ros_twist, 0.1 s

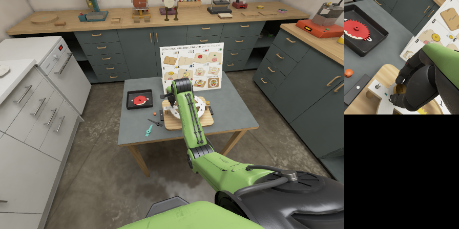R 622 -157 115, 0 0 -100, 100 -1 0, 19, tips 16 29 124, 21 63 125, 4 64 126, -12 59 122. Base. Camera 123 -20 669, 59 -17 -79, -27 -96 0

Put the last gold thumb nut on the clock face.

twist: {linear: {x: 0.003, y: 0.081, z: -0.022}, angular: {x: 0.01, y: -0.03, z: 0.21}}
gripper: {position: 0.004}
thumb: {thumb_x: 0.000, thumb_y: 0.000, thumb_z: 0.000}
index: {index_x: 0.000, index_y: 0.000, index_z: 0.000}
middle: {middle_x: 0.000, middle_y: 0.000, middle_z: 0.000}
ring: {ring_x: 0.000, ring_y: 0.000, ring_z: 0.000}
cmd_vel: {linear: {x: 0.000, y: 0.000}, angular: {z: 0.00}}
